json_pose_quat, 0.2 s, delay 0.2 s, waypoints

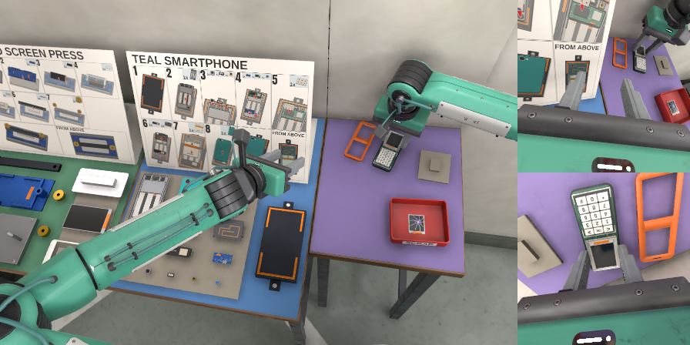R 692 -71 23, 0 -1 -100, 57 82 -1, 40. L 602 193 149, 60 -58 -56, -57 -80 22, 50. Base. Camera 150 190 937, 48 7 -88, -8 -99 -12
{"right": {"position": [0.692, -0.071, 0.023], "rotation": [0.000, -0.298, -0.954, 0.005], "gripper": 0.040}, "left": {"position": [0.602, 0.193, 0.149], "rotation": [0.231, 0.855, -0.220, 0.408], "gripper": 0.050}, "base": [0.000, 0.000, 0.000]}

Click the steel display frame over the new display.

{"right": {"position": [0.692, -0.071, 0.021], "rotation": [-0.002, -0.294, -0.956, 0.004], "gripper": 0.048}}
